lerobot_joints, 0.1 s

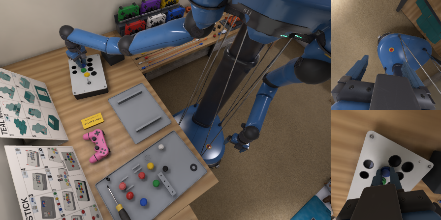R joints 77 50 44 0 -94 20, 218 -821 850, 0 0 -100, -99 13 0, 24. L joints 0 -40 120 0 -80 0, 180 216 675, 0 0 -100, 0 -100 0, 94. Torso joints 630. Base. Camera 709 -83 1734, -45 -15 -88, -45 89 8
{"right_j1.pos": 77.1, "right_j2.pos": 50.1, "right_j3.pos": 43.8, "right_j4.pos": -0.2, "right_j5.pos": -94.0, "right_j6.pos": 20.4, "right_grip.pos": 25, "left_j1.pos": 0.2, "left_j2.pos": -40.2, "left_j3.pos": 119.7, "left_j4.pos": 0.0, "left_j5.pos": -79.5, "left_j6.pos": -0.2, "left_grip.pos": 100, "t1.pos": 629.6, "forward.pos": 0.0, "left.pos": 0.0, "turn_left.pos": 0.0}

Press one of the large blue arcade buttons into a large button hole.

{"right_j1.pos": 77.1, "right_j2.pos": 51.0, "right_j3.pos": 39.9, "right_j4.pos": -0.2, "right_j5.pos": -91.1, "right_j6.pos": 20.4, "right_grip.pos": 16, "left_j1.pos": -0.9, "left_j2.pos": -40.1, "left_j3.pos": 119.8, "left_j4.pos": -0.1, "left_j5.pos": -79.7, "left_j6.pos": 0.9, "left_grip.pos": 100, "t1.pos": 629.5, "forward.pos": -0.1, "left.pos": -0.1, "turn_left.pos": 0.0}
